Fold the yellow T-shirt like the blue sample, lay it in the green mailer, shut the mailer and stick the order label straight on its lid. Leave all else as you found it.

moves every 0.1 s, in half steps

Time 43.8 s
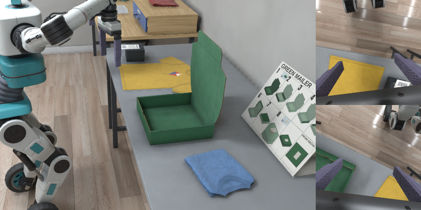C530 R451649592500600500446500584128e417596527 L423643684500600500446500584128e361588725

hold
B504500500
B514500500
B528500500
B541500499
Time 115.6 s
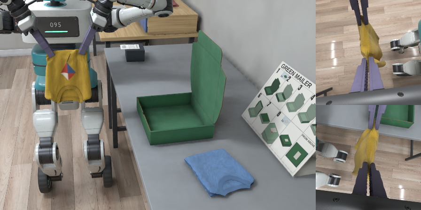C530 R398635565545589511525500403006e299597575 L425634572455588488475500597005e506598630

B543500500
B550500500
B555500500
B560500500
B563500499
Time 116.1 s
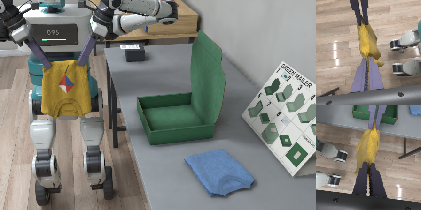C530 R403635537545589512525500403006e303597547 L429634544455588489475500597005e511598602

B566500499
B568500500
B569500500
B569500499
R500500500 B567500499
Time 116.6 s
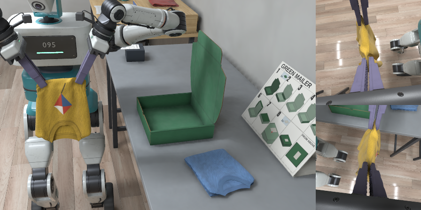C530 R409635499545589512525500403006e309597510 L435634506454588489475499597005e517598564

B565500500
B563500500
B559500500
B554500500
B548500500
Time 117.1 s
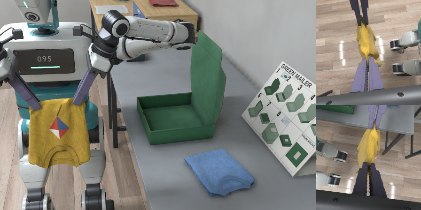C530 R414635465545589512525500403006e314597476 L441634472454588489475499597005e522598530

B542500499
B535500499
B528500500
B520500500
B512500500
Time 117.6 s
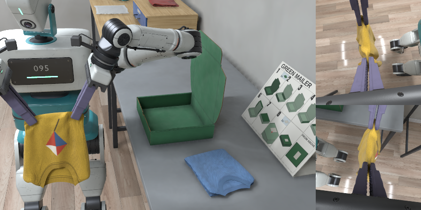C530 R417635447545589512525500403006e317597458 L443634454454588489475499597005e525598512

hold
hold
B500500500
hold
hold
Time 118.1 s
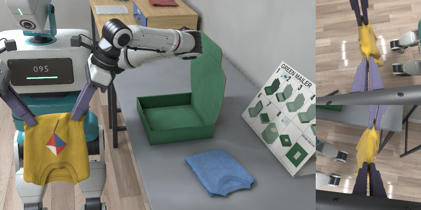C530 R417635447545589511525500403006e317597457 L444634453454588489475500597005e525598511

hold
hold
hold
hold
hold
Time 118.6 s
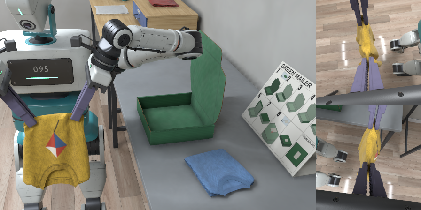C530 R417635446545589511525500403006e317597457 L444634453454588489475499597005e525598511

hold
hold
hold
hold
hold
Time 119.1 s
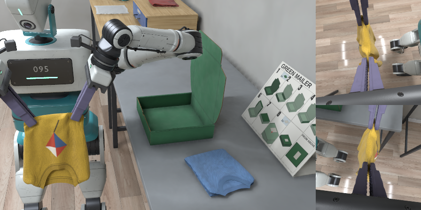C530 R417635446545589511525500403006e317597457 L444634453454588489475499597005e525598511

hold
hold
hold
hold
hold
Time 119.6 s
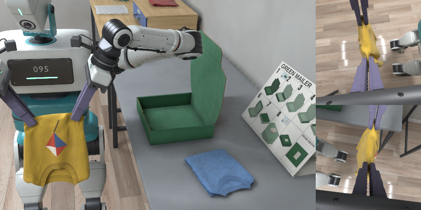C530 R417635446545589511525500403006e317597457 L444634453454588489475499597005e525598511

hold
hold
hold
hold
hold
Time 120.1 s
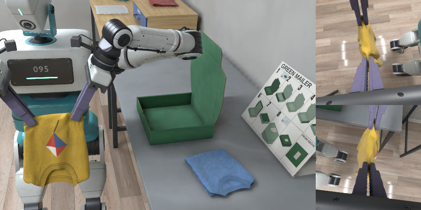C530 R417635446545589511525500403006e317597457 L444634453454588489475500597005e525598511

hold
hold
B500500502
B500500507
B501500513
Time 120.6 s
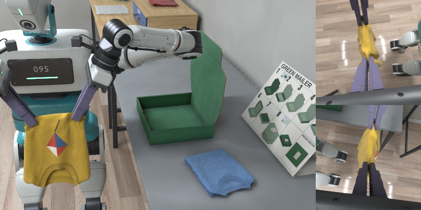C530 R418635447545589512526500403006e318597456 L444634454455588488474499597005e526598512

B501500520
B501500526
B502500532
L501500502 B502500538
R502500499 B502500544
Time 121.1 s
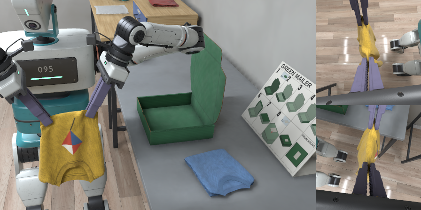C530 R429635448543589517536500407006e329597447 L454634458456588484464500593005e529598525

B503500549
R501500502 B503500553
L502500499 B503500558
B503500563
B503501567
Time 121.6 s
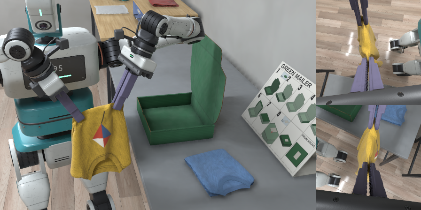C530 R450635455539589526555500416006e352597433 L472634471460588475445499584005e531598552

L500500500500498500500 B504501570
R501500502 L501500502 B504500573
B504500576
R500500500500498500500 B504500579
B504500581
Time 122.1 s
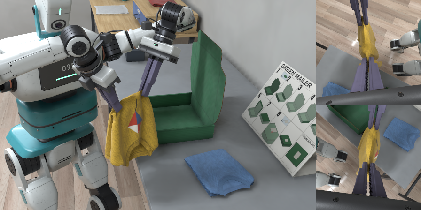C530 R474635472530589536577500436006e387597422 L492634493470588464423500564005e524599587

B504500582
B504501582
R500498500 B504501582
B505500582
B505500582
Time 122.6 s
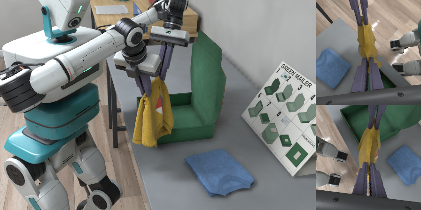C530 R495635497516589543593500464006e428597422 L505634523482588456407500537005e506599623

B504500581
B504500580
R498500501500500500490 B504500578
B504501575
B503501571
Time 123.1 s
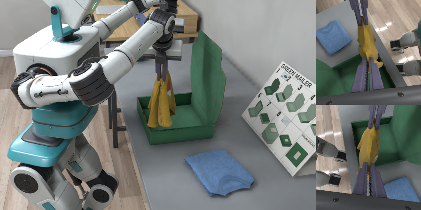C530 R506635526502589546600501494006e465597435 L508634553496588453400500507005e478599649

B503500568
B503500564
R499500498502500499500 B504500560
B503500556
B503500551
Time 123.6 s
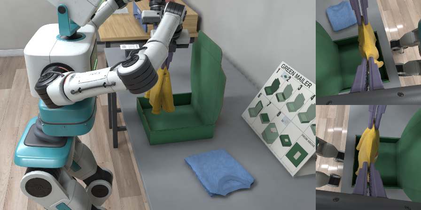C530 R508635551492588546598500518005e490597452 L503634578508588454402499482005e451599663

B502500546
L501500497 B502500540
B502500534
B502500528
R502498499 B501500523
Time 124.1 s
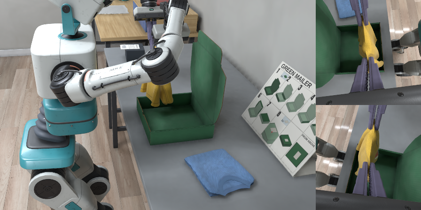C530 R506635566485588544595500532005e504597465 L498634591515588455405500468005e434598668

B500500517
R499500498 B500500510
hold
L502500499
hold
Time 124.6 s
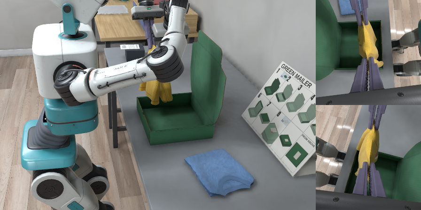C530 R506635569483588544594500535005e506597468 L496634594516588456406499465005e430598669

hold
L500500500500500500500
hold
hold
hold
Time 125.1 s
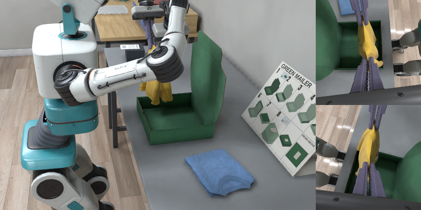C530 R506635569483588544594500535005e506597468 L496634594516588456406499465005e430598669

hold
hold
hold
hold
hold
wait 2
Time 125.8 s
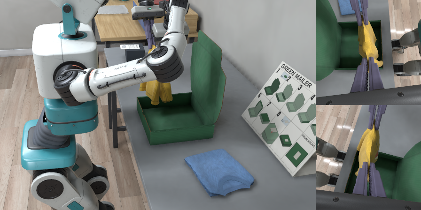C530 R506635569483588544594500535005e506597468 L496634594516588456406499465005e430598669

R520500487505502488500 L524500490504502486500
R542500473509506475500 L547500478508506476500
R550498467509508470500 L555500471509506470500
R551498469509508470500 L556502473509506470500
R550500470509506470500 L555502476509506470500
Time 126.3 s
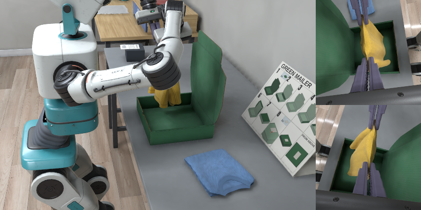C530 R516635563504586550593478529005e503598457 L507635589532586461407521470005e435597666

R550500470509506470500 L554500478508506469500
R548504479509506470500 L550504487508504469500
R544510493509504470500 L546510496508504469500
R542514498508502469500 L544512502508502469500e496504505
R542512498508502469500 L544512502508502469500e496504505
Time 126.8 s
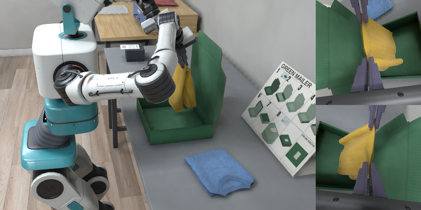C530 R529637558530577557584450523005e500602447 L521637586554577466416549477004e437597666

R542512498509502470500 L543510500508502469500e499506503
R542512498509502470500 L542512503508502469500
R541510497508504469500 L542512503508502469500
R537508497507502471500e493516483 L538510500507502471500
R523506497504502482500e494506489 L522504500504500482500
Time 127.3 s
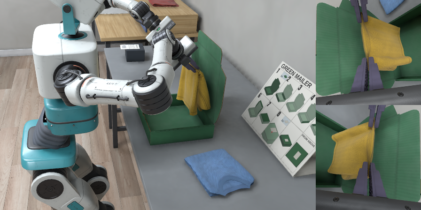C530 R540640557551561561567427516005e498607442 L533640586573561470433573483004e438600666

L507500501
R500498500
hold
hold
hold
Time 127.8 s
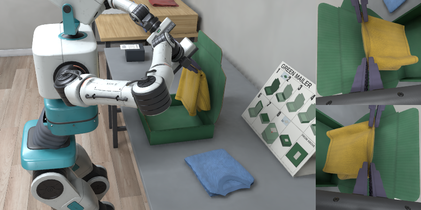C530 R541640557553559561565426516005e498607441 L534640586575559470435574483004e438601666

hold
hold
hold
hold
hold
